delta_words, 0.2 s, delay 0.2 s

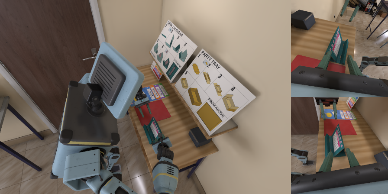R 94 962 491, -5 60 80, 90 -32 30, 42. L 8 975 692, 37 61 -70, -91 8 -41, 50. Base. Camera 1106, 0 75 66, 100 0 0

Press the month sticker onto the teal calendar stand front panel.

R up 1 near 1 tipaway 0 L left 8 up 15 away 23 cw 5 tipright 1 B500500500
